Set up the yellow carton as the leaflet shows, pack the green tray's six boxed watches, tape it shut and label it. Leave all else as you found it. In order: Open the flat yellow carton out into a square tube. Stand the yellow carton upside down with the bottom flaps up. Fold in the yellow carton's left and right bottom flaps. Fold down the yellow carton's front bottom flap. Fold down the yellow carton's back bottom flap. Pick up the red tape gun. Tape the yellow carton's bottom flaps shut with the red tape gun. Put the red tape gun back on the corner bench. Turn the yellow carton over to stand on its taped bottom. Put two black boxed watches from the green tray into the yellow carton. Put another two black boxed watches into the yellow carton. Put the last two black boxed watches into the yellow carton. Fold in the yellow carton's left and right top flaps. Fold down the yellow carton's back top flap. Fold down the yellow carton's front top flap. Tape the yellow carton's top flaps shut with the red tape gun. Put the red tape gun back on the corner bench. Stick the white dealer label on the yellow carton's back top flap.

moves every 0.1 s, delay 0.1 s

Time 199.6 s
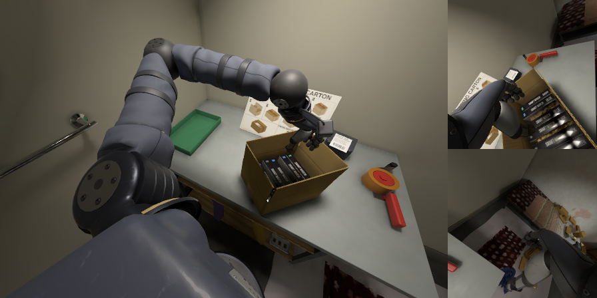C548 R666580251486599507590515458091t515494624i521599625m504599625r487599622l472600605e623542183 L560583327501600500404500472064t515493624i521414625m504413625r487414622l473412609e464532358 E548548

B495500518
B490500532
R497498501 L497499501 B487499543
R497498502 B484499553
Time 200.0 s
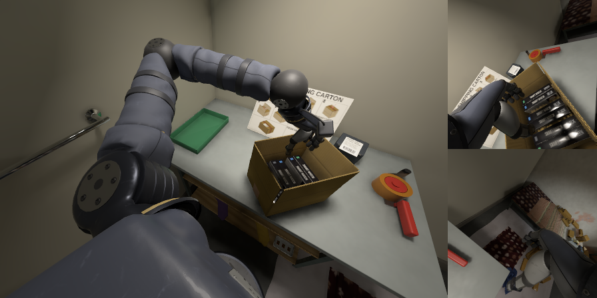C548 R666581251486599507590515458091t515494624i521599625m504599625r487599622l472600605e622542181 L560583327500600500404500472064t515493624i521414625m504413625r487414622l473412609e466532359 E548548

B481499561
L499500500 B479499568
B478499573
B477498576
